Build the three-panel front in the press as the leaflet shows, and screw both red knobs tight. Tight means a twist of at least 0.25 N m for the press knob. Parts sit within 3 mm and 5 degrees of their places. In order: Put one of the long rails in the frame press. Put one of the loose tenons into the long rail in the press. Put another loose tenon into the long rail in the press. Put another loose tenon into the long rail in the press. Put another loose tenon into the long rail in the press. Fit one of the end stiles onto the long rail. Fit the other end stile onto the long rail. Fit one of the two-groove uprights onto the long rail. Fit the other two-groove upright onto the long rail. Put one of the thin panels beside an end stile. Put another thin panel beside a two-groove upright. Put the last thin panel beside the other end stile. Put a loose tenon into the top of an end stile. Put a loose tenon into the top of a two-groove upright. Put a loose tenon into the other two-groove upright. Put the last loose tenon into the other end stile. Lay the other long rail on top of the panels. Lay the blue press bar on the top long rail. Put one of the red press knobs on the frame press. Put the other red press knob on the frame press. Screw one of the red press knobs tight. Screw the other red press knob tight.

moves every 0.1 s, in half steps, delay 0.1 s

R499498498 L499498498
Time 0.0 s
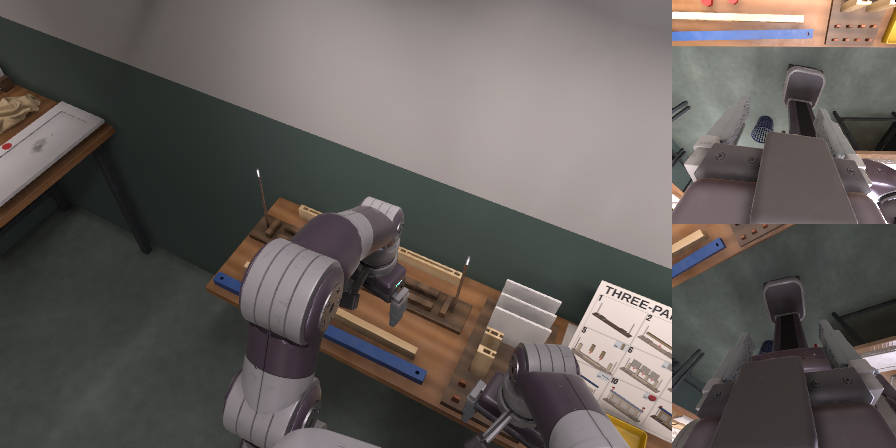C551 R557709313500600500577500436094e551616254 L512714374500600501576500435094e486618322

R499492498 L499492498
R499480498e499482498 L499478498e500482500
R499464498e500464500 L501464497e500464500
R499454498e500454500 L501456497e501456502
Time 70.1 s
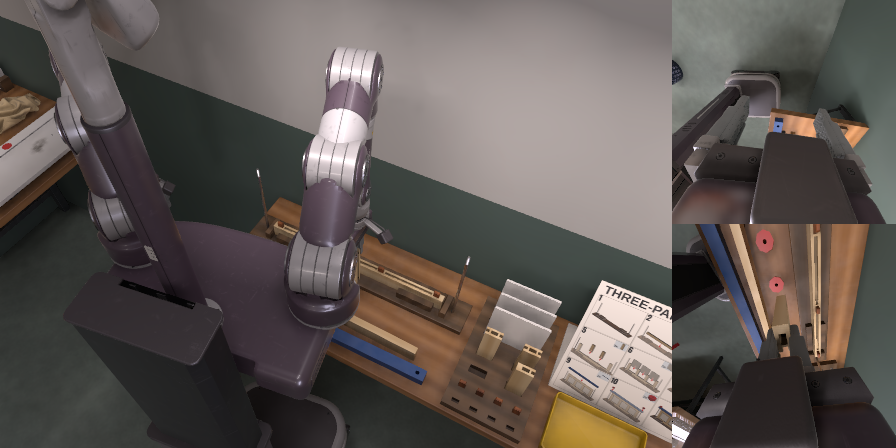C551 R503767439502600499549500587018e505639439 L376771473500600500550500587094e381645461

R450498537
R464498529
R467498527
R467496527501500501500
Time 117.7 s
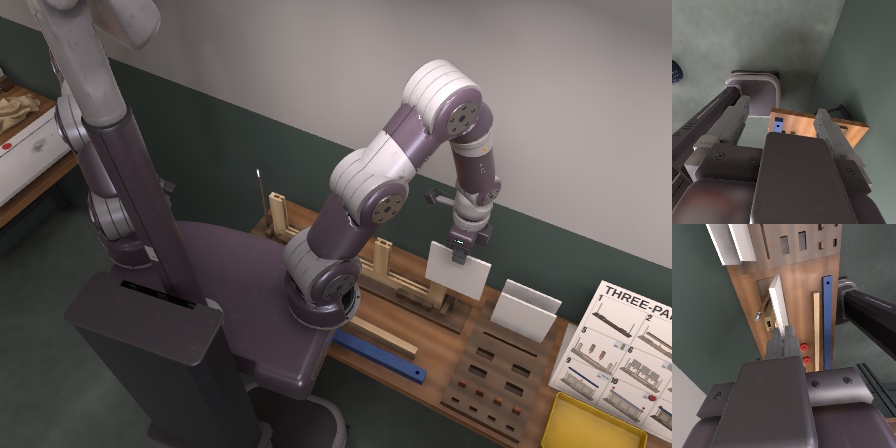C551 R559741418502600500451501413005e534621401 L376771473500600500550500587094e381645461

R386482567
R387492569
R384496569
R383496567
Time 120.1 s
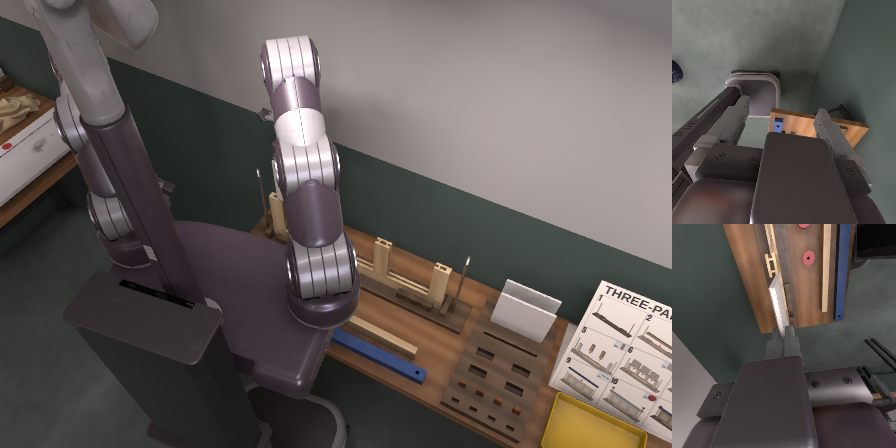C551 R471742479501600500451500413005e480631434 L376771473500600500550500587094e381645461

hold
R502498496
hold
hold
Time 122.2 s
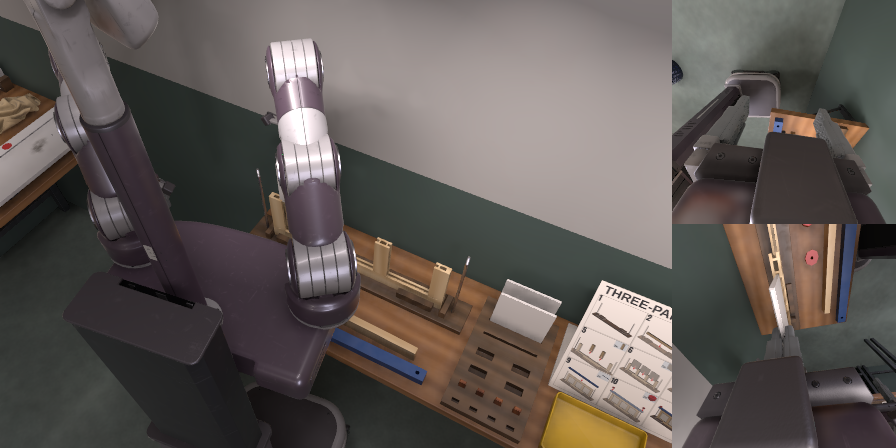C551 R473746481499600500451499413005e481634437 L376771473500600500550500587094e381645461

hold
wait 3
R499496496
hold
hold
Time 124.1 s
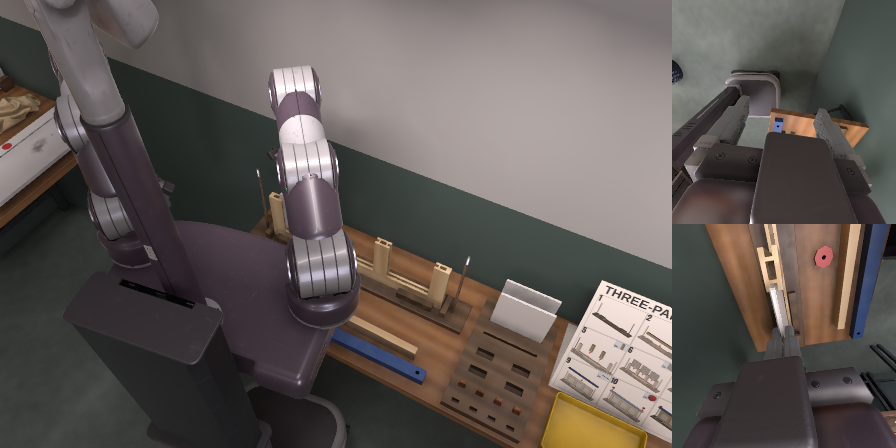C551 R473775481500600500451500413005e479654448 L376771473500600500550500587094e381645461

R500516497
R501508499503500500500
hold
hold
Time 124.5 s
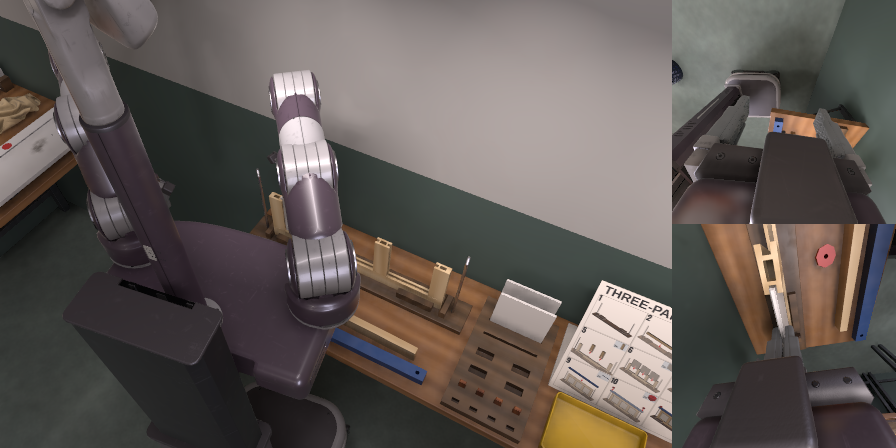C551 R473778480500600500451500413005e479657449 L376771473500600500550500587094e381645461

R501498499
hold
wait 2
R501498499500500500515
R501498499500500500514
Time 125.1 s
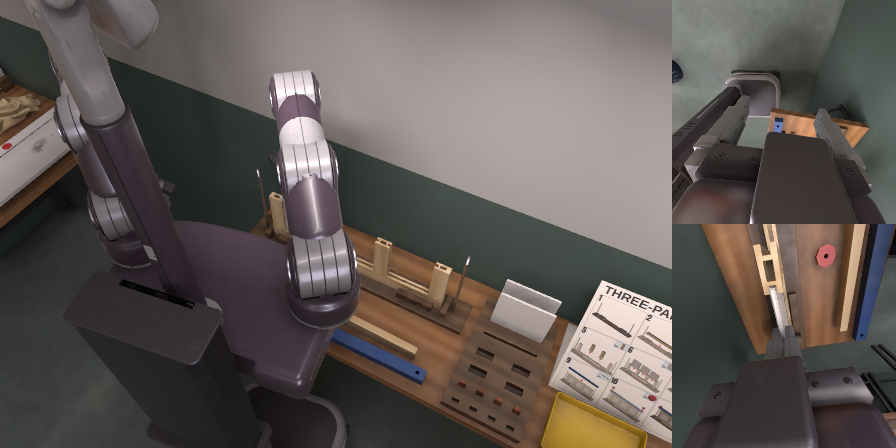C551 R473778481500600500451500413005e479657449 L376771473500600500550500587094e381645461

hold
hold
hold
R502484496
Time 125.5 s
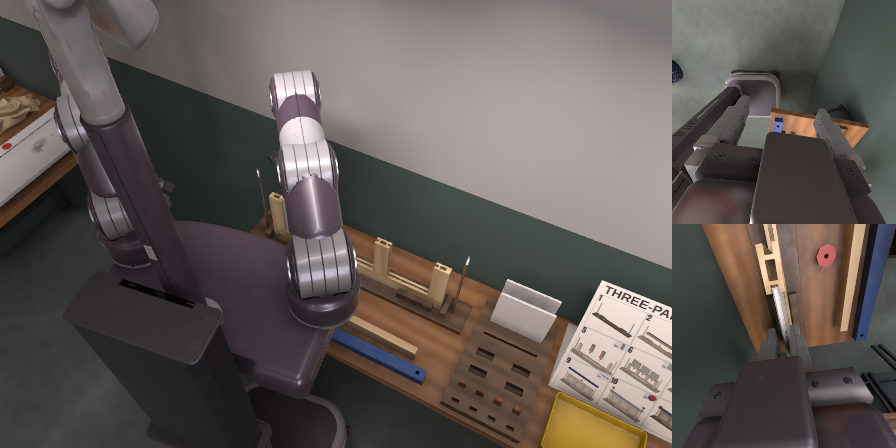C551 R473778481500600500451500413019e479657449 L376771473500600500550500587094e381645461

R502464496
R505454485
R509456471
R520468444
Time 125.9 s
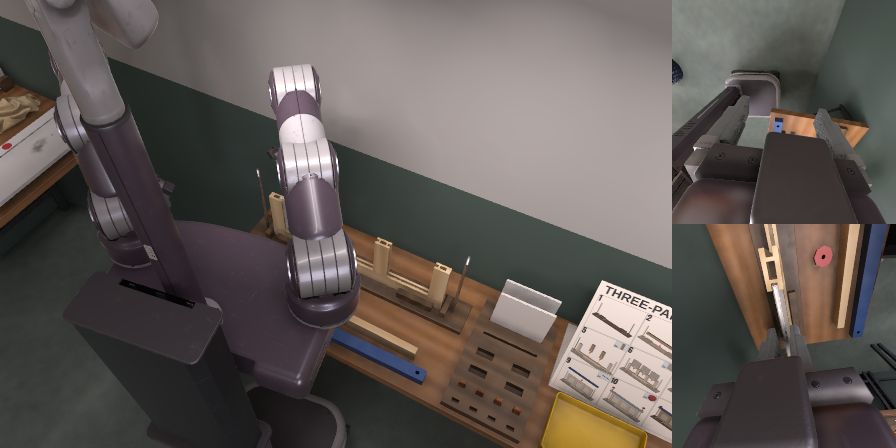C551 R473772480500600500451500413019e479652447 L376771473500600500550500587094e381645461

R534482418500500500509
R559492407
R583498407
R600500413
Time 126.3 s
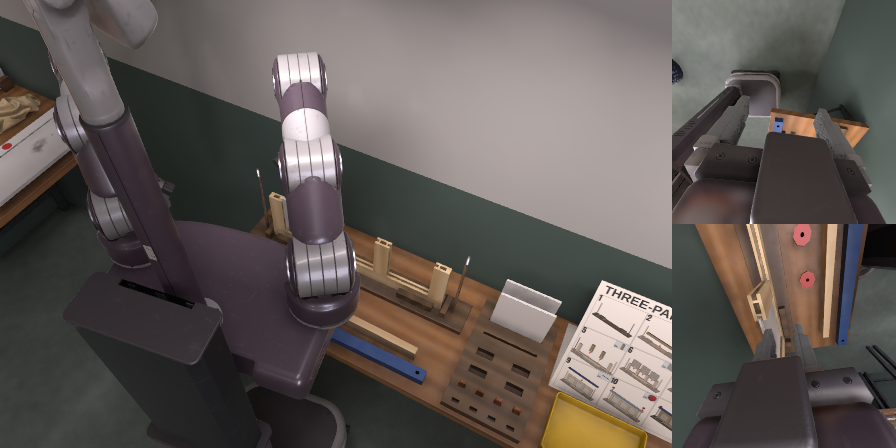C551 R481767465500600501451501413028e484643442 L376771473500600500550500587094e381645461

R608504419499500499500
R610504422
R610504422
R610504425
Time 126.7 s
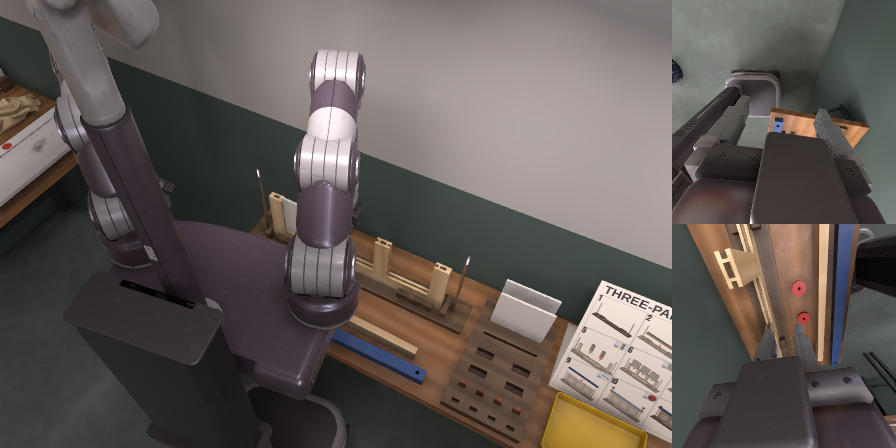C551 R502768448500600501451501413028e501640439 L376771473500600500550500587094e381645461

R612502427
R613502425
R613502425
R612502424
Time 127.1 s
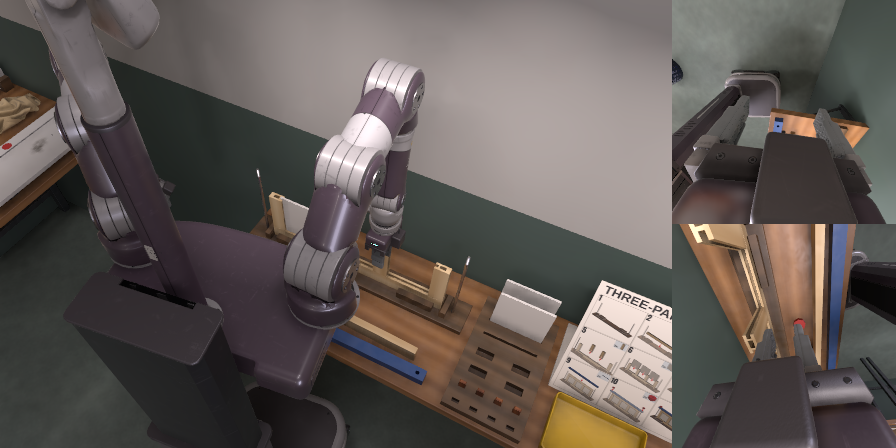C551 R525768433499600501451500413028e524641429 L376771473500600500550500587094e381645461

R612502424
R611502432
R617502441
R623498457
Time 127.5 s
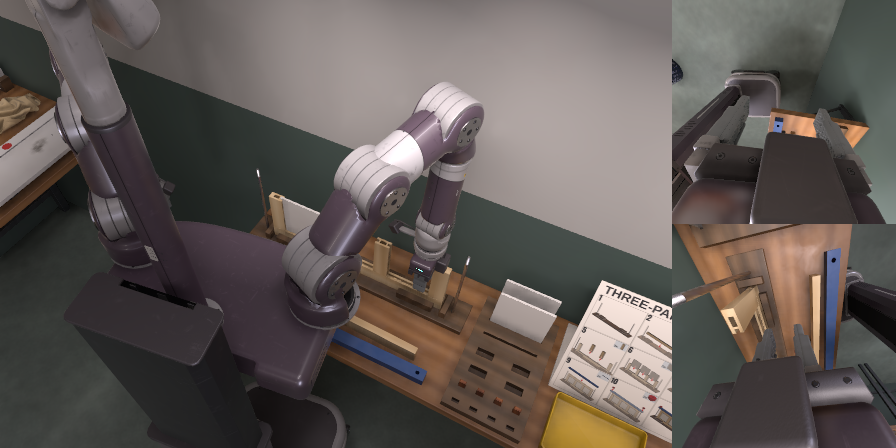C551 R547770417499600501451500413028e544642413 L376771473500600500550500587094e381645461

R633496472
R635498486
R633502499
R630504510
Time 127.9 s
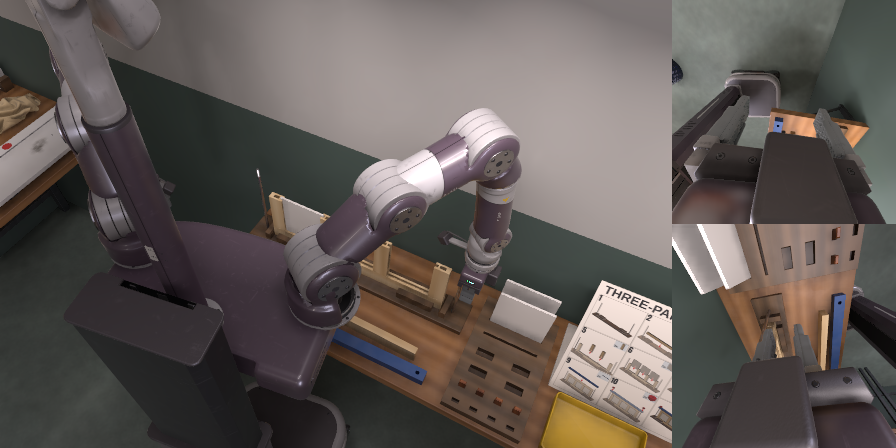C551 R574770411499600501451500413028e554645402 L376771473500600500550500587094e381645461

R625506511
R606518507
R579536501
R550544498
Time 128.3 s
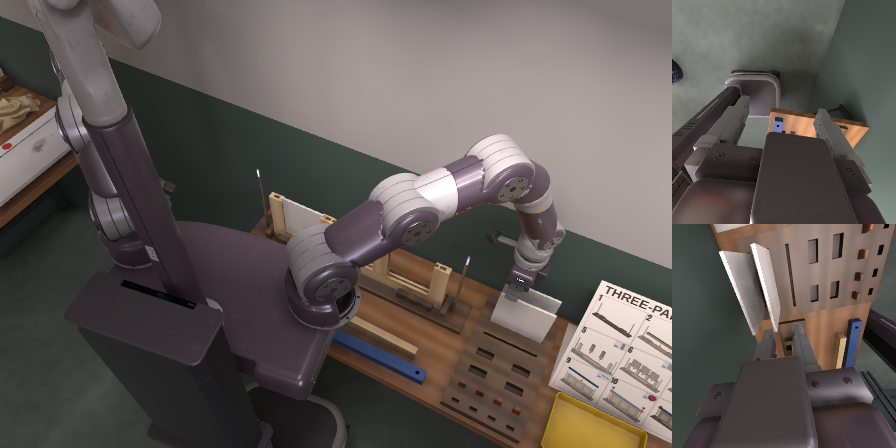C551 R599773413499600500451500413028e562657399 L376771473500600500550500587094e381645461

R527540494
R512526495
hold
R500500500
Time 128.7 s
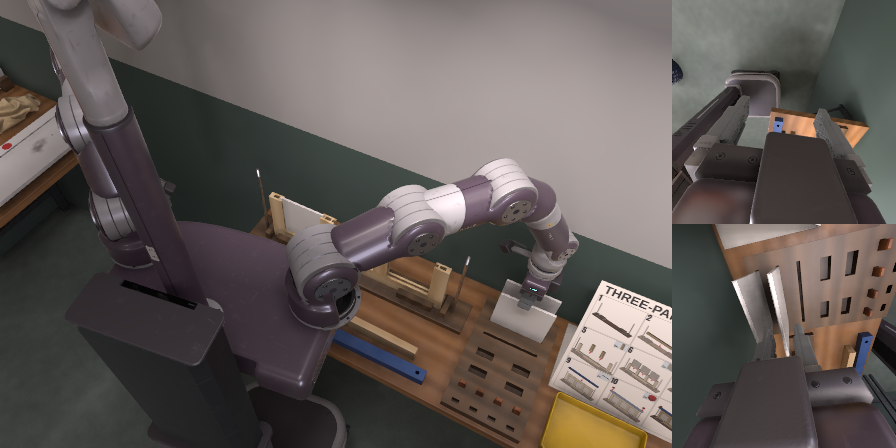C551 R606781412499600500451500413028e565668399 L377771473500600500550500587094e381645461

hold
hold
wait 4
R497498500
R496498501
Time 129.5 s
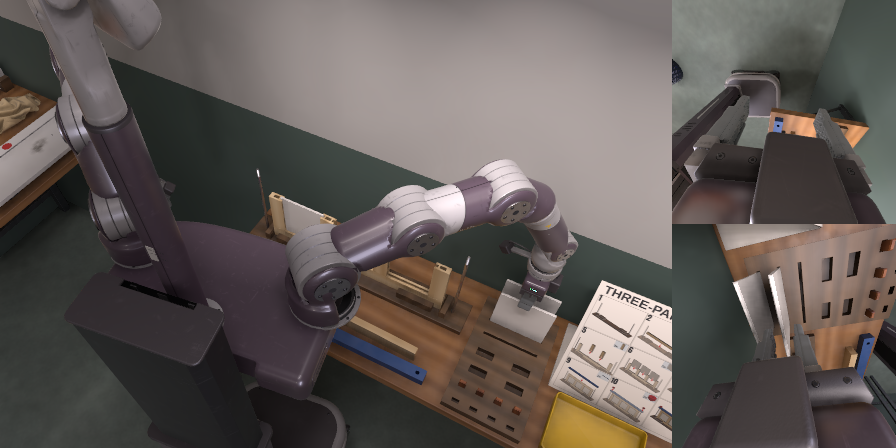C551 R606781413500600500451500413028e565668399 L376771473500600500550500587094e381645461

hold
hold
R496514496500502500500
R495530497
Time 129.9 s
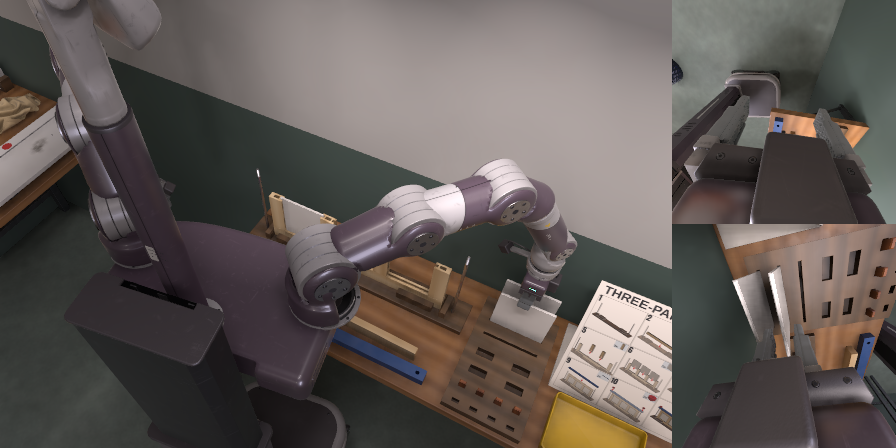C551 R606781413500600500451500413028e565668399 L376771473500600500550500587094e381645461

R495536497
R499532499
R499520499
R499504499501500499472
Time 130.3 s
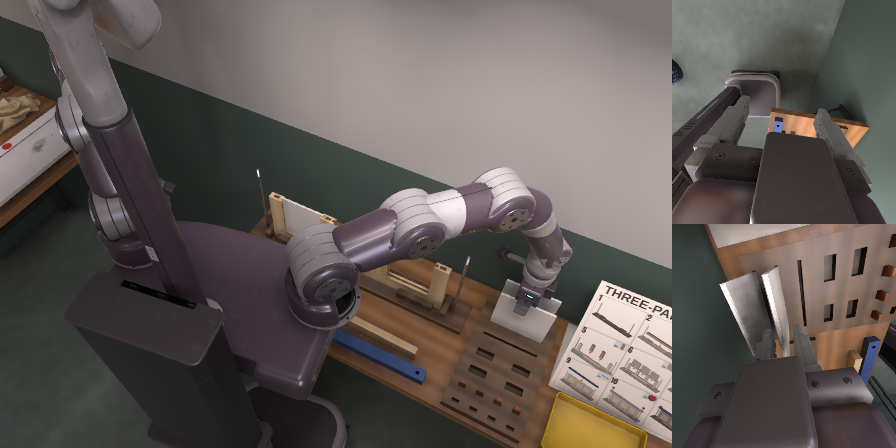C551 R605788412499600500450500413028e566674399 L376771473500600500550500587094e381645461

hold
hold
hold
R499494499
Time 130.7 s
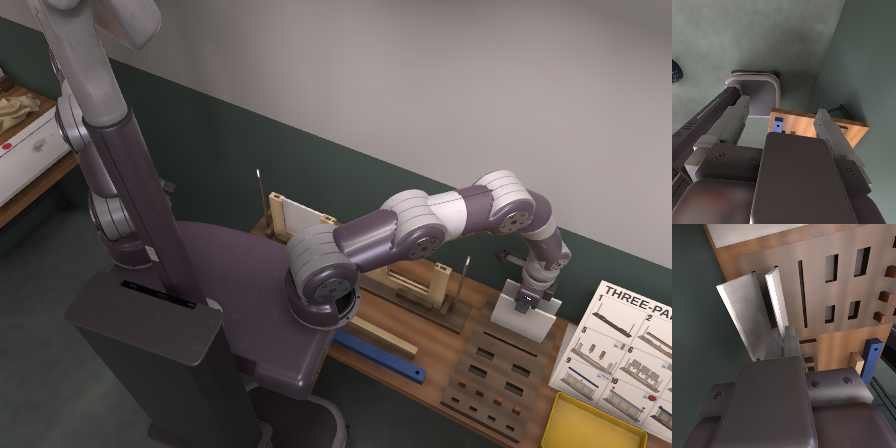C551 R605789412500600501450501413005e566675399 L376771473500600500550500587094e381645461

R499478499
R496456498
R488436495
R474426489
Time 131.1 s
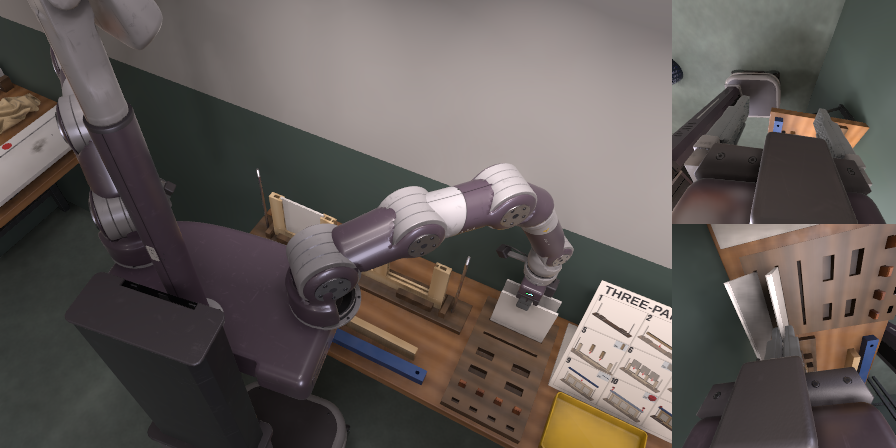C551 R605783412500600501450501413005e566671399 L377771473500600500550500587094e381645461

R448426474
R423430465499500501500
R404428468
R398424482
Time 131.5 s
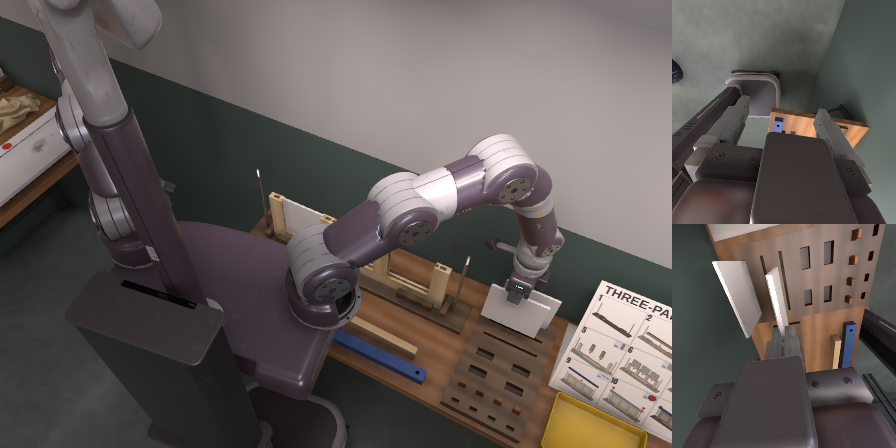C551 R593768407501600501450501413005e560652396 L376771473500600500550500587094e381645461

R402420507
R406416530
R410414543
R408418547
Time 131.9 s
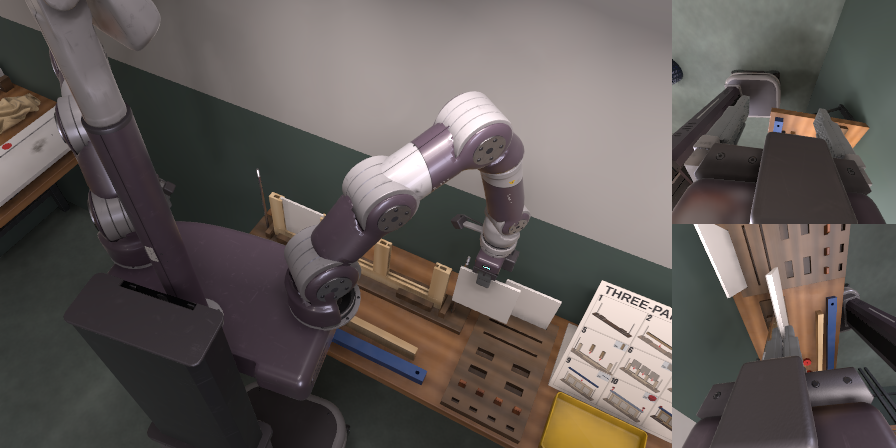C551 R573751410501600500450501413005e547632397 L376771473500600500550500587094e381645461

R404430551
R398446557
R393466564
R391482568
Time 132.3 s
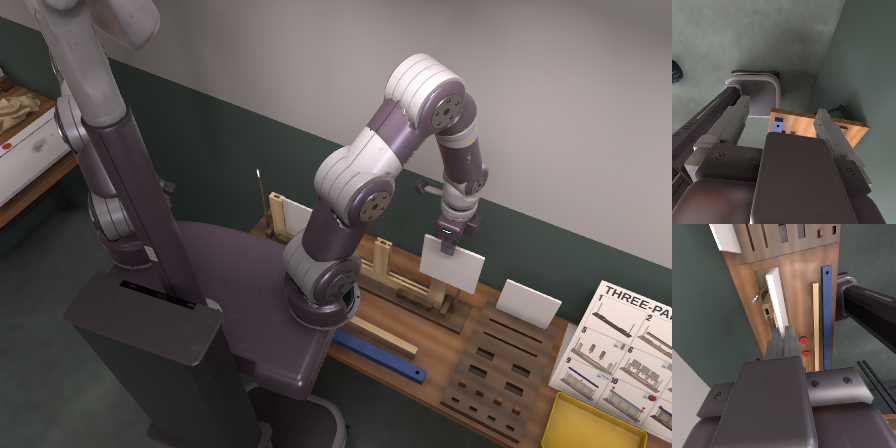C551 R553738422501600500450500413005e528619401 L376771473500600500550500587094e381645461

R390492569
R390494569
R391494571
R390494569
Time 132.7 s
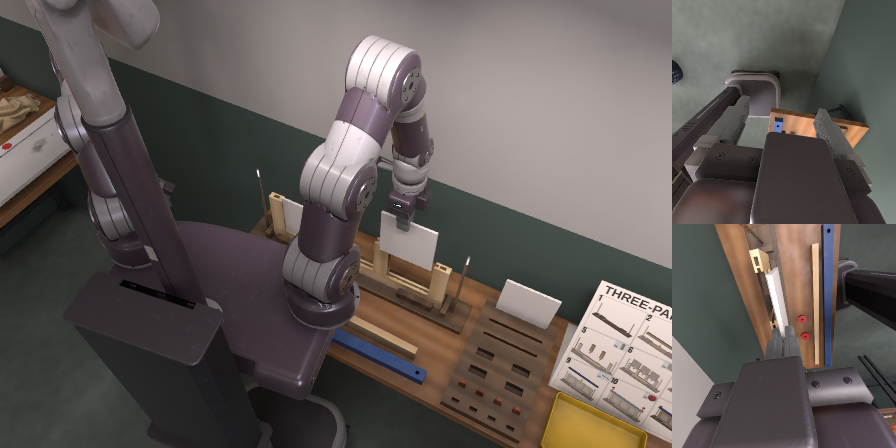C551 R530736437501600499450500413005e514616409 L376771473500600500550500587094e381645461

R394494568
R403496566
R426508564
R451520560
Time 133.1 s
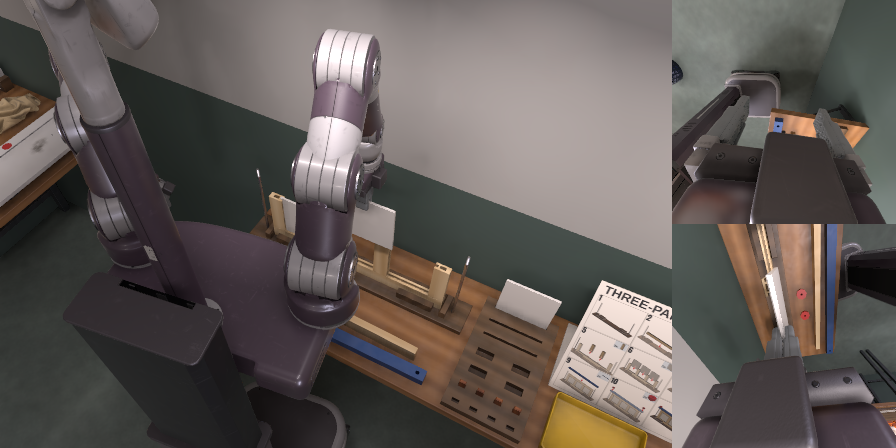C551 R509736451501600499451500413005e502617416 L376771473500600500550500587094e381645461

R476524548
R491522535
R498512518
hold
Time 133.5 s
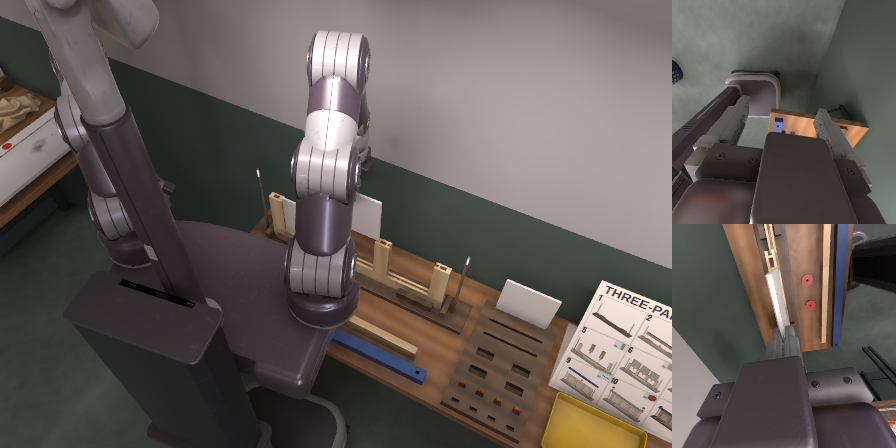C551 R505741461500600500450500413005e499623424 L376771473500600500550500587094e381645461

hold
hold
hold
hold
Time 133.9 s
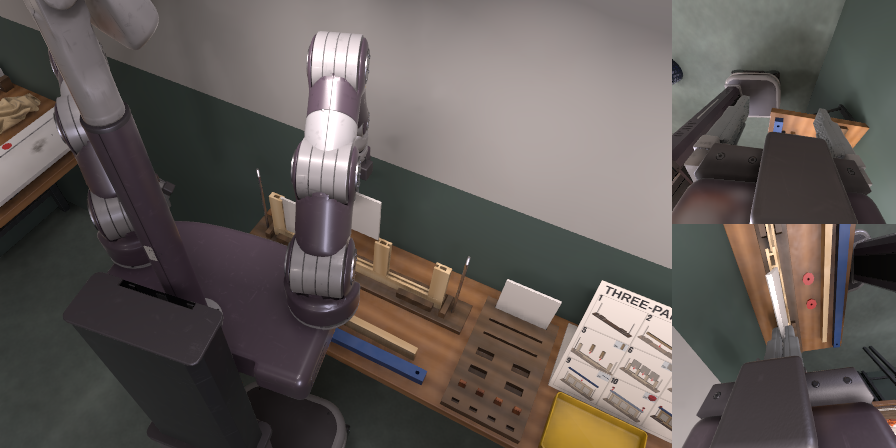C551 R505741461500600500450500413005e499623425 L376771473500600500550500587094e381645461

R503500497
R504500496
hold
hold
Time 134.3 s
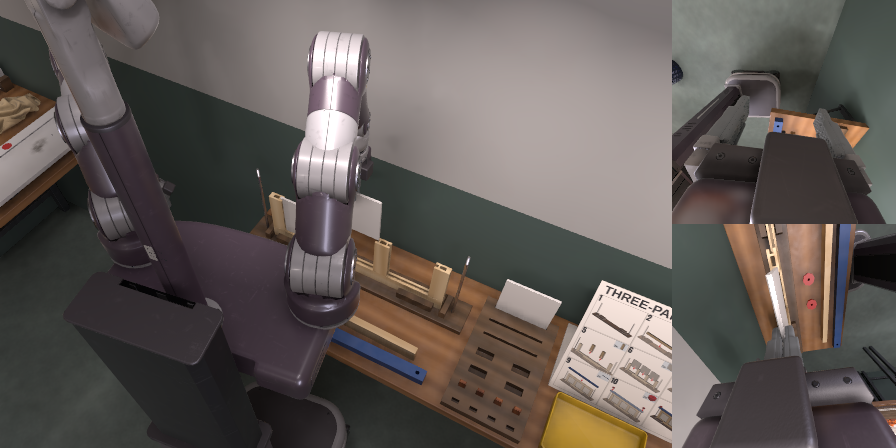C551 R505741461500600500450500413005e499623425 L376771473500600500550500587094e381645461

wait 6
R500500500
R500504503
R501506504
R500506503
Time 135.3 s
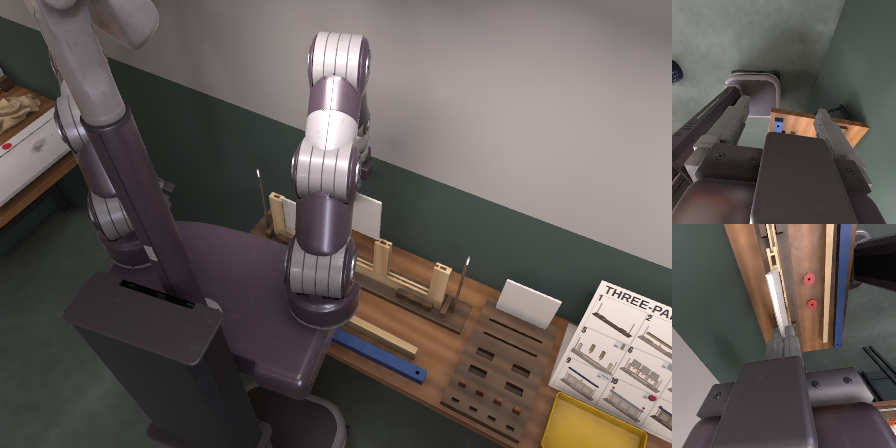C551 R505742461500600500450500413005e499624426 L376771473500600500550500587094e381645461

R500508500
R501510499
R501510499
R500508497
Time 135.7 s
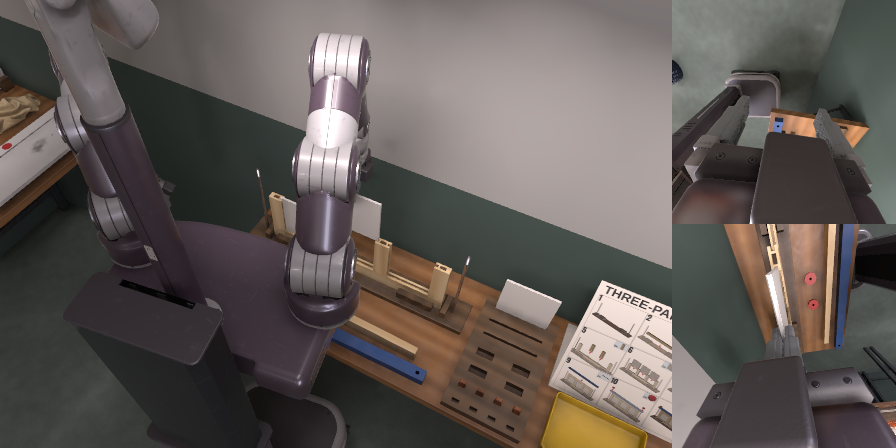C551 R505744462500600500450500413005e499625427 L376771473500600500550500587094e381645461

R500510497
R502510496
hold
hold
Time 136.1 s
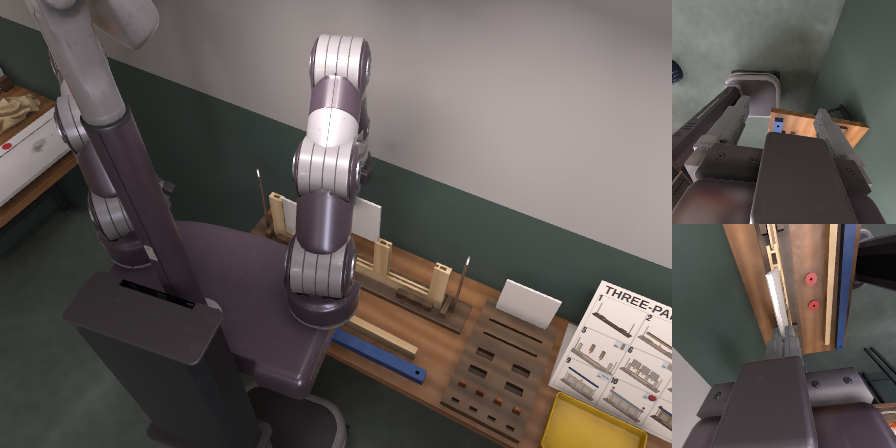C551 R505747462500600500450500413005e500627429 L376771473500600500550500587094e381645461

R500498497
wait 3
R501516499
R501538499
R501554499
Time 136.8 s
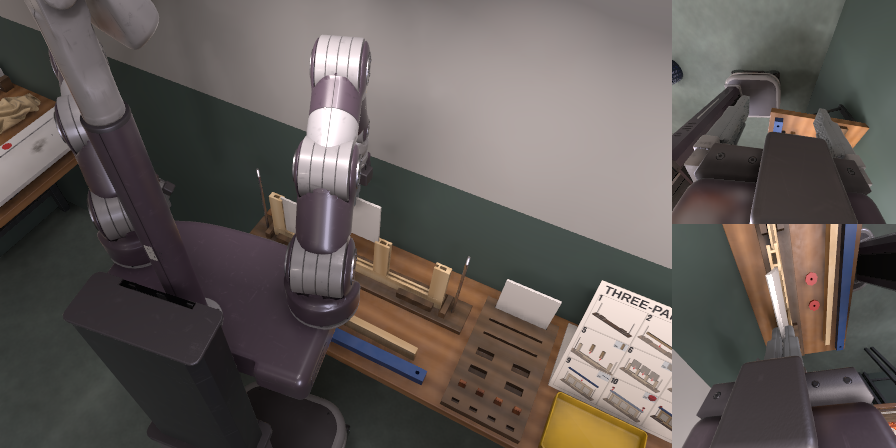C551 R505748462500600500450500413005e500628430 L376771473500600500550500587094e381645461

R501562499
R501566499
R500566497
R501564499
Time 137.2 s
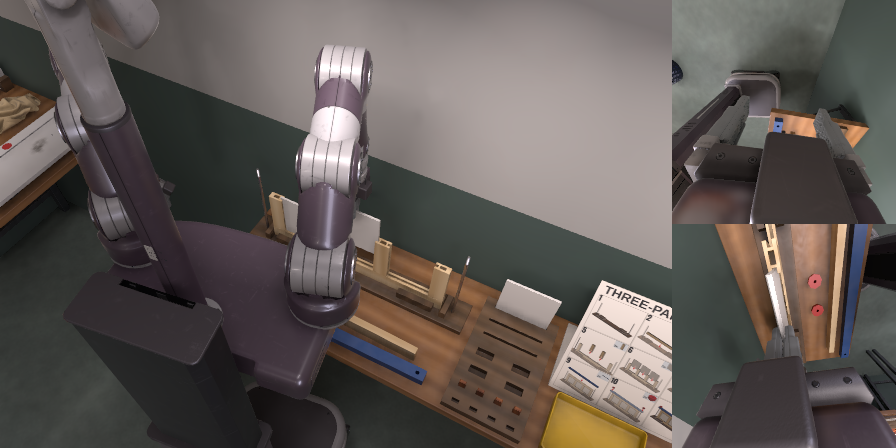C551 R505761462500600499450500413005e501638437 L376771473500600500550500587094e381645461

R501558499
R501546499
R500532497
R500522497
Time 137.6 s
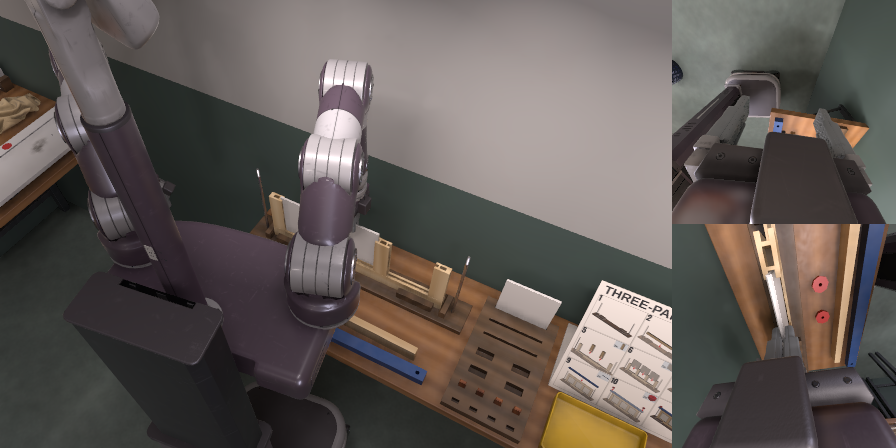C551 R505774462500600500450500413005e502648443 L376771473500600500550500587094e381645461

R500516497
R501510499
hold
hold
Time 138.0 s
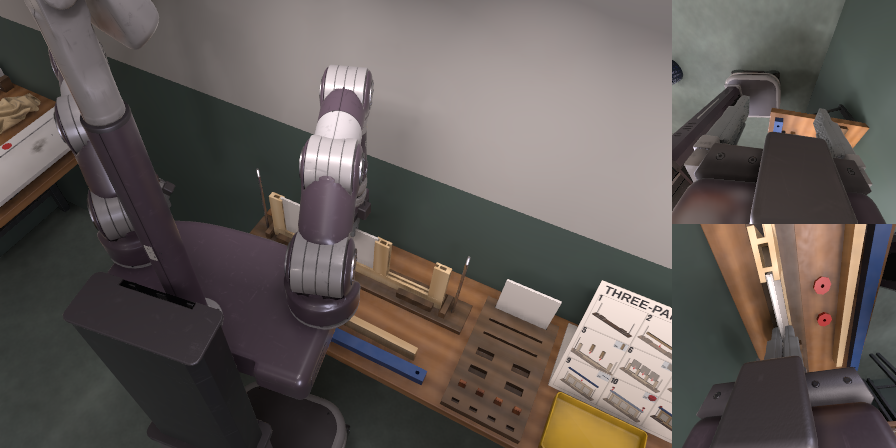C551 R505777462500600500450500413005e502652445 L376771473500600500550500587094e381645461

hold
R501498499
hold
hold
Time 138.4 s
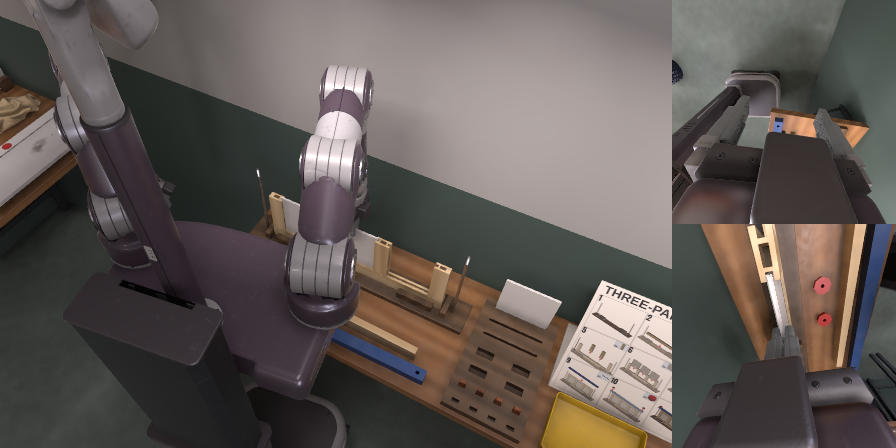C551 R505777462500600500450500413005e502652444 L376771473500600500550500587094e381645461

hold
hold
hold
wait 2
R500498497500500500514
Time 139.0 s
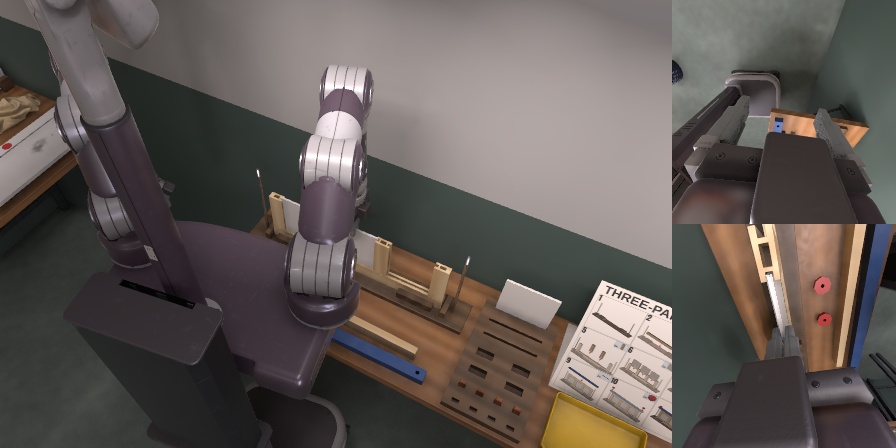C551 R505777462500600500450500413005e502652444 L376771473500600500550500587094e381645461

hold
hold
hold
R503494497
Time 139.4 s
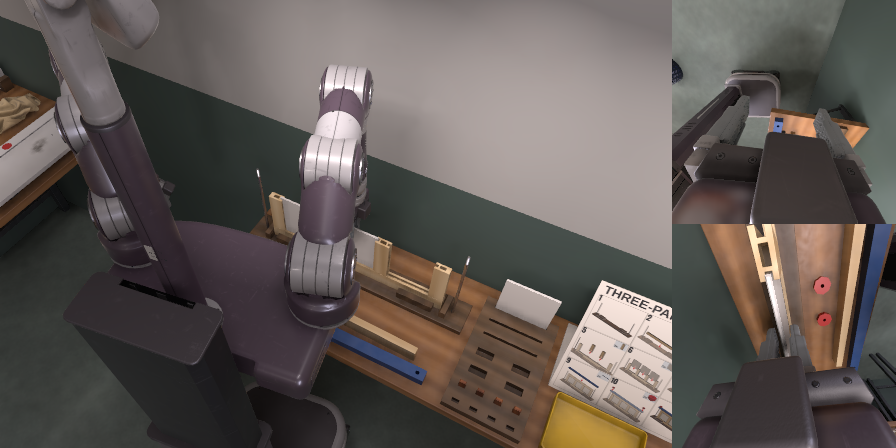C551 R505777462500600500450500413019e502652444 L376771473500600500550500587094e381645461

R503480497
R500464494
R502456482
R508458464
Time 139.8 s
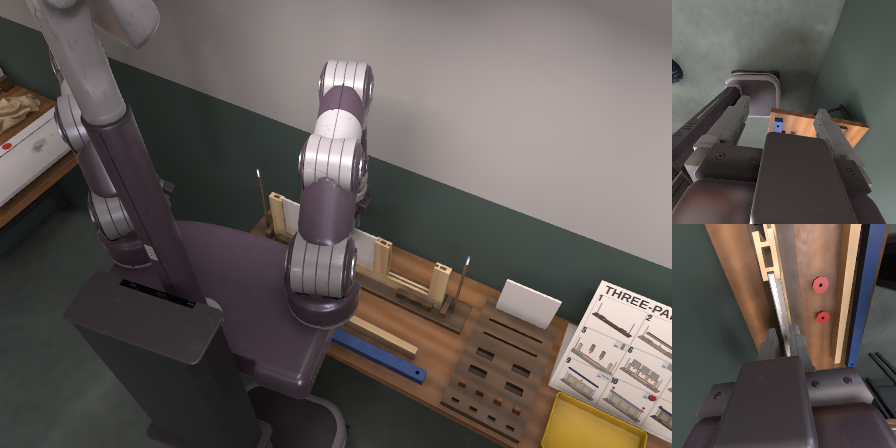C551 R505772462500600500450500413019e502648443 L376771473500600500550500587094e381645461

R514472434
R525486408500500500509
R548496395e555484475 Le501500499
R572500398
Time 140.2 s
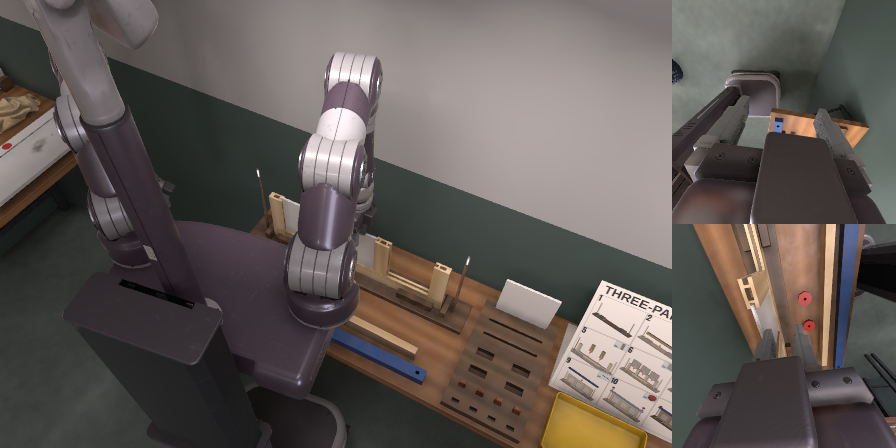C551 R509767447500600501451501413028e505640437 L376771473500600500550500587094e381645461

R591502407
R604504415
R606506418
R606506421
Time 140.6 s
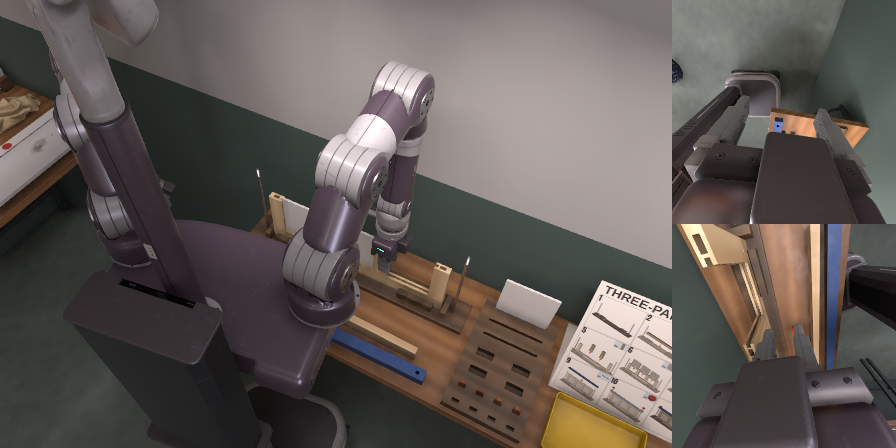C551 R528767428499600501450500413028e524640427 L376771473500600500550500587094e381645461

R608506422
R603506429
R585504451
R565500477
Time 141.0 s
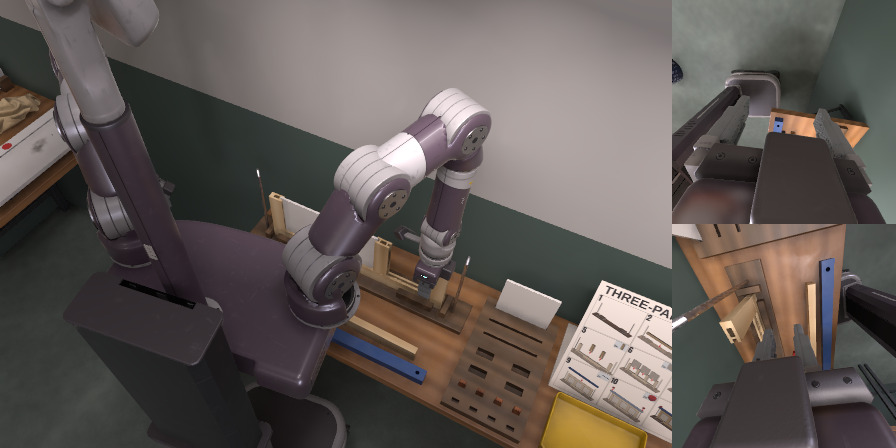C551 R549769413499600501450500413028e543641411 L376771473500600500550500587094e381645461

R557496489
R556496490
R560500492
R585502505
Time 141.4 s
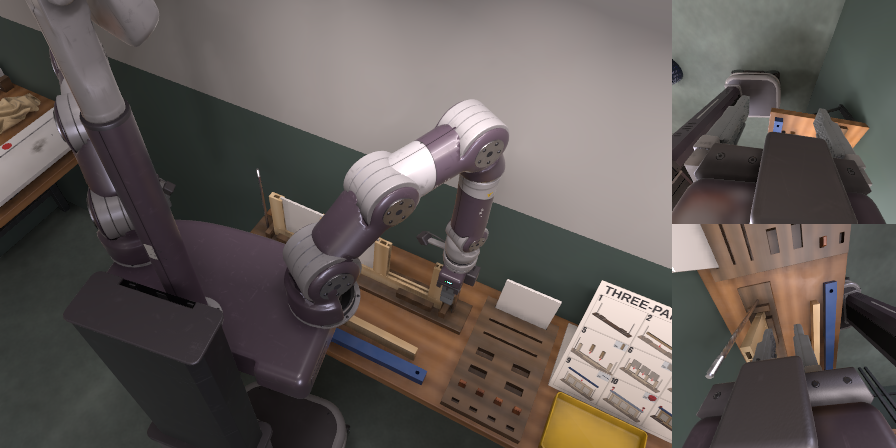C551 R561769410500600500450500413028e549642405 L376771473500600500550500587094e381645461

R611502522
R621502536
R621502545
R615502547
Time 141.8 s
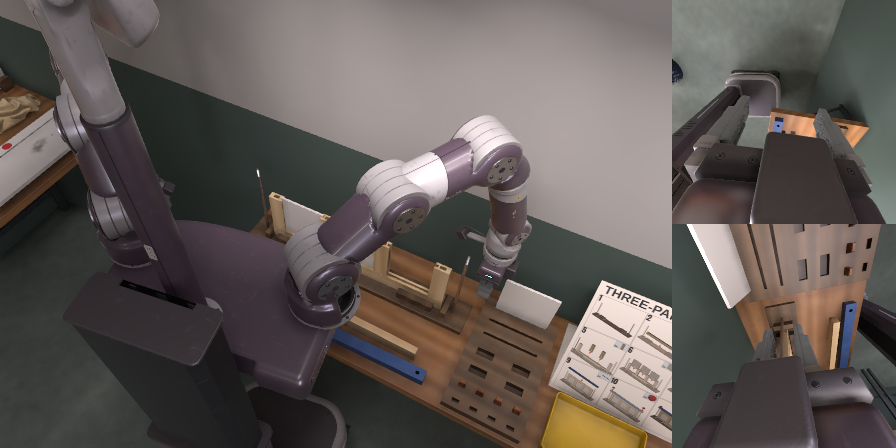C551 R584771416499600500450500413028e555648403 L376771473500600500550500587094e381645461

R607508544
R585526529
R560540513
R535544503
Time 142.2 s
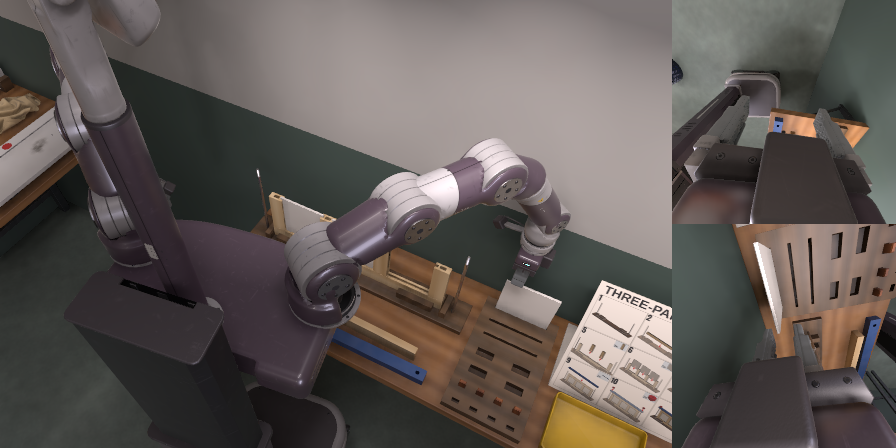C551 R604775424499600500450499413028e561663405 L376771473500600500550500587094e381645461

R517538498
R506520497
hold
hold
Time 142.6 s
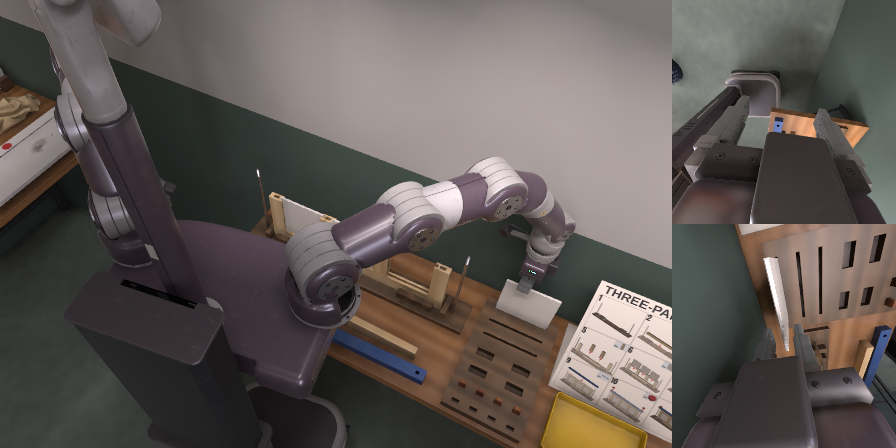C551 R608781424499600500450500413028e564673405 L376771473500600500550500587094e381645461

hold
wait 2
R496498498
hold
hold
